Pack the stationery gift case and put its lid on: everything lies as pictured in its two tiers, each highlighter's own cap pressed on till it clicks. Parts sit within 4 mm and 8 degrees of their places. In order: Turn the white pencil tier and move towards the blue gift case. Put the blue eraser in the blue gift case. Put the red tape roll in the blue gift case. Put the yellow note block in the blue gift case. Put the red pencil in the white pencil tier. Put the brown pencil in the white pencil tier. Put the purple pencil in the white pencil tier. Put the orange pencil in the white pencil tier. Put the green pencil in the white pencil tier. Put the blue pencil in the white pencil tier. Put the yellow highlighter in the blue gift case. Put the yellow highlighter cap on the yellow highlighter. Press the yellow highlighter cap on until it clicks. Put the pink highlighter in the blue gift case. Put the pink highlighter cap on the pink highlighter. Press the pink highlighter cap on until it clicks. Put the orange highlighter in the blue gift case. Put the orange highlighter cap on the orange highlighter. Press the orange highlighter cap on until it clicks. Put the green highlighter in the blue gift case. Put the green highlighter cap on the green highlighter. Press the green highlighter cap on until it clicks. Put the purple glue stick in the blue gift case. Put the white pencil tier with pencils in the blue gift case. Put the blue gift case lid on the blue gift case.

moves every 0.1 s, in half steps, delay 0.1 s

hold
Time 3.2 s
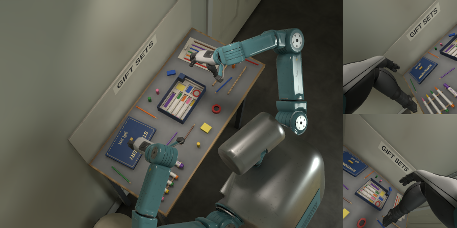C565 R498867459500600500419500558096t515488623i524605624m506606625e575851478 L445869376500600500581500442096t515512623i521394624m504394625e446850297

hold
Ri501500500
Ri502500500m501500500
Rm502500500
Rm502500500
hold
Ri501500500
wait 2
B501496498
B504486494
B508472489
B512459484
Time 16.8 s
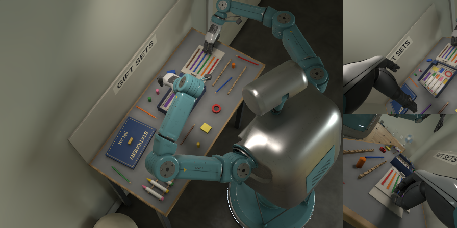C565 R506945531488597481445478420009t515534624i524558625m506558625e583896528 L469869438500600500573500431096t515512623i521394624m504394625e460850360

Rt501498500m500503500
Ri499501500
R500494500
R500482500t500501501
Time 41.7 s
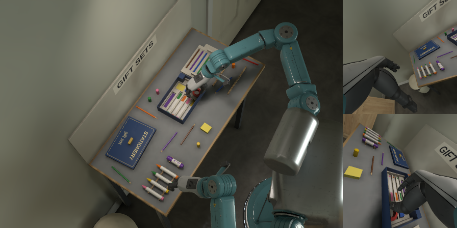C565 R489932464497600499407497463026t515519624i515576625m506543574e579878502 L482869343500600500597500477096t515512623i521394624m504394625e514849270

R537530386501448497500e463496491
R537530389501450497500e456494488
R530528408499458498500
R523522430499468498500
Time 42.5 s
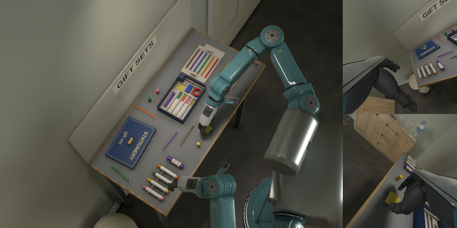C565 R500941431500600500439500421028t515517624i515576625m506543574e566877498 L482869343500600500597500477096t515512623i521394624m504394625e514849270

R500500500
hold
hold
R501510502
R501522502
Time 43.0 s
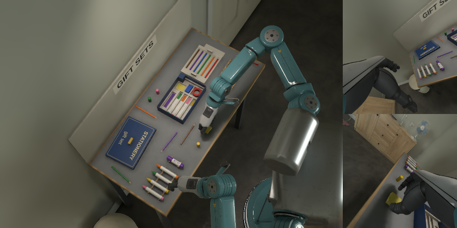C565 R501942430500600500439500421028t515517624i515576625m506543574e566878498 L482869343500600500597500477096t515512623i521394624m504394625e514849270

R501524502499500498500
R501520502
R501516502
R500510500
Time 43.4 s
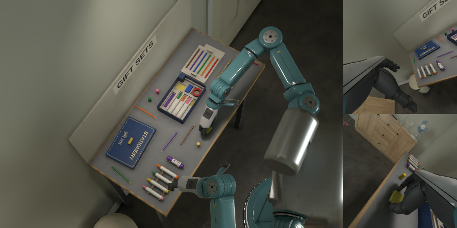C565 R501946431501600499439500421028t515517624i515576625m506543574e565879498 L482869343500600500597500477096t515512623i521394624m504394625e514849270

hold
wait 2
Rt501506500i500495500
hold
Ri500495500
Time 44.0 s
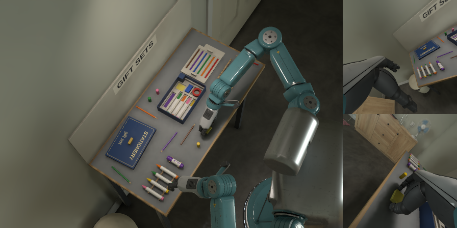C565 R501947431500600499439500421026t515518624i515576625m506543574e565880498 L482869343500600500597500477096t515512623i521394624m504394625e514849270

Rt500504500i500495500
Rt500503500i500495500
Rt500503500i500495500
Rt500501500i500498500
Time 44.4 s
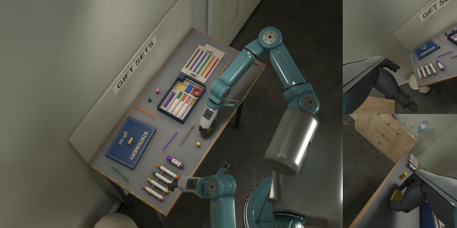C565 R501947431500600499439500421018t515524624i515570626m506543574e565880498 L482869343500600500597500477096t515512623i521394624m504394625e514849270

Rt500506499i501493498m500500498
Rt501511498i502488497m500500497
Rt501513497i502488497m500500497
R500492500t501514497i501488497m500500497
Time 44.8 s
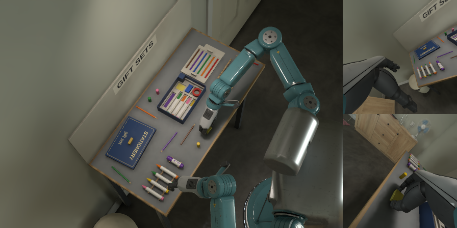C565 R501947431500600499439500421016t515524624i516568625m507543572e565880498 L482869343500600500597500477096t515512623i521394624m504394625e514849270

R500478500m500500497
R496460508i501487497m500500497
R489448519500498500500m500500497e514478503
R477448542e514486503
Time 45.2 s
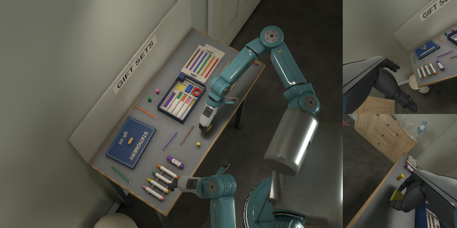C565 R500941432500600499439500421016t515525624i515568625m507543569e566878498 L482869343500600500597500477096t515512623i521394624m504394625e514849270

R463460570502496499500m500500497e512496504
R451474593502496499500
R446484603500494500500m500500497
R444494607500494500500
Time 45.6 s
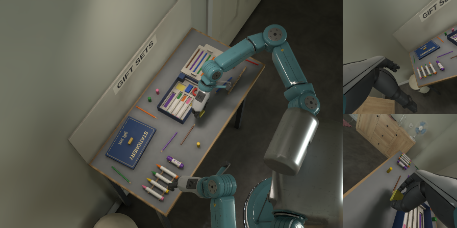C565 R490933450501600499442500419016t515525624i515567625m507543565e567878499 L482869343500600500597500477096t515512623i521394624m504394625e514849270

R442500608500494500500
R444502604m500501499
R447504600501496502500e451506480
R454506586503496501500
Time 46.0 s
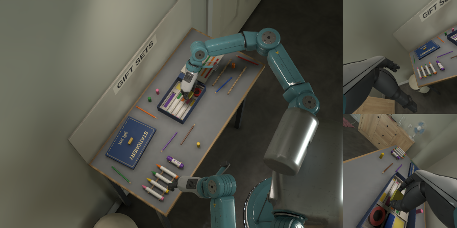C565 R479933472501600498445499417016t515525624i515567625m507544563e560881496 L482869343500600500597500477096t515512623i521394624m504394625e514849270

R463506568503496501500
R474504548
R486502529
R493502512
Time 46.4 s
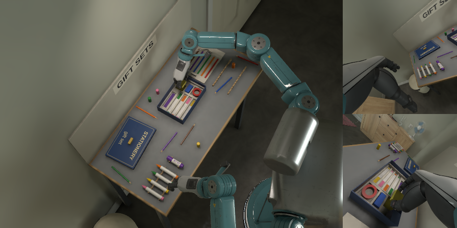C565 R473934483501600499446500416016t515525624i515567625m507544563e552883492 L482869343500600500597500477096t515512623i521394624m504394625e514849270

hold
hold
hold
R501514502
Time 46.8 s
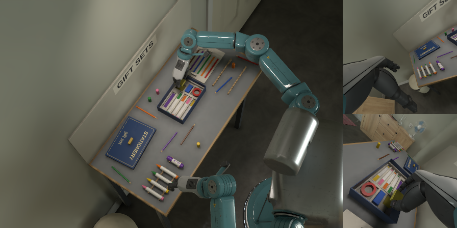C565 R473934483501600499446500416016t515525624i515567625m507544563e551883491 L482869343500600500597500477096t515512623i521394624m504394625e514849270

R501528502
R502536499498498501500
R502534499499498503500
R500528500
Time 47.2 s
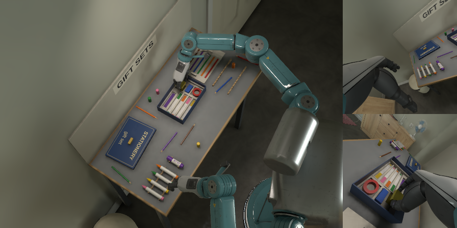C565 R473940483500600499447499415016t515525624i515567625m507544563e551885492 L482869343500600500597500477096t515512623i521394624m504394625e514849270

R500522500
R500516500
R500512500
hold
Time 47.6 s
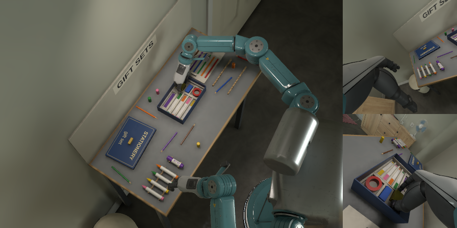C565 R473944483500600499447499415016t515525624i515568625m507544563e552887492 L482869343500600500597500477096t515512623i521394624m504394625e514849270

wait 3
Rt500510498i501491498m500501499
Rt500503499i500497499m500501500
Rt500499500i500501500m500499500
Rt500499500i500501500m500499501
Rt500498500i500502500
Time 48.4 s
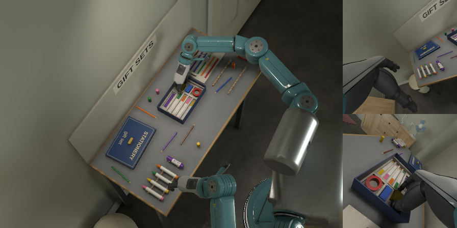C565 R473945483500600499447499415018t515524624i515569625m507545563e552888492 L482869343500600500597500477096t515512623i521394624m504394625e514849270

Rt500498500i500502500
Rt500496500i500504500
Ri500504500
Rt500498500
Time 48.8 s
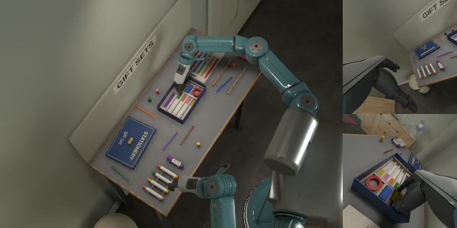C565 R473945483500600499447499415022t515521624i515572625m507544564e552888492 L482869343500600500597500477096t515512623i521394624m504394625e514849270

hold
R500498500
R500488500t501498500
R500474500
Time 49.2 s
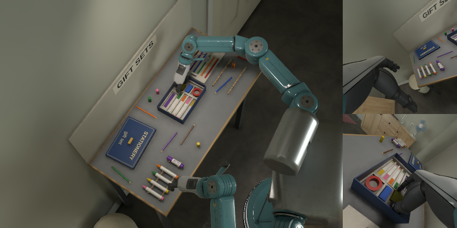C565 R473944483500600499447499415024t515520624i515574625m507544564e552888492 L482869343500600500597500477096t515512623i521394624m504394625e514849270

R500460500t501500500m500500503e503478501
R500452500t500501500m500500506e504474499
R500454500m500500506e502478499
R500464500m500500506e499484498
